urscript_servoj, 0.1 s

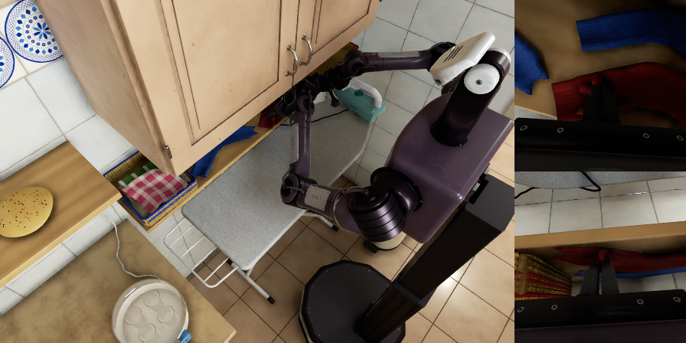R joints 66 59 -76 103 -43 -39 -68, 632 -249 1150, 71 1 -70, 0 100 0, 3. L joints 47 -4 -52 72 -11 -86 -108, 641 -73 1151, 61 12 -79, 19 -98 0, 3. Torso joints 943. Base. Camera -4 674 2140, 41 -42 -81, -73 -68 -2
servoj([1.1433, 1.0282, -1.3237, 1.7982, -0.7453, -0.6778, -1.1934]) # right
rq_move(247) # right
servoj([0.8244, -0.0743, -0.9128, 1.2543, -0.1941, -1.5055, -1.8834]) # left
rq_move(249) # left
set_torso([0.943])
set_base([0.000, 0.000, 0.0000])

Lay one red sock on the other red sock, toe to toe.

servoj([1.1434, 1.0271, -1.3238, 1.7974, -0.7463, -0.6779, -1.1935]) # right
rq_move(231) # right
rq_move(214) # left
set_base([0.000, 0.000, -0.0003])
